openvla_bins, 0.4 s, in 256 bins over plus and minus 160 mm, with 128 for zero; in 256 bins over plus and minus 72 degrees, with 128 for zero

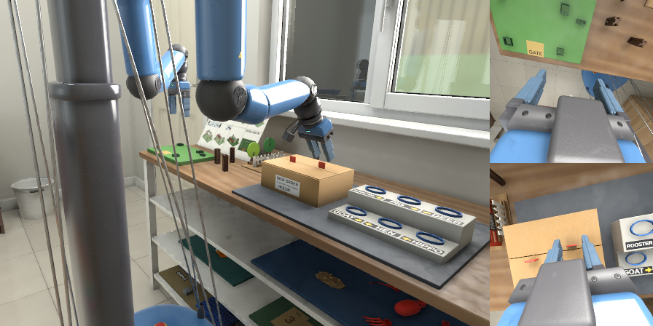R 236 -26 1003, 38 74 55, 64 22 -74, 40. L -263 -203 1331, -2 96 27, 64 22 -74, 94. Base. Camera 372, 3 -96 -26

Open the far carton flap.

127 144 133 128 128 128 107 128 128 128 128 128 128 255 128 128 128
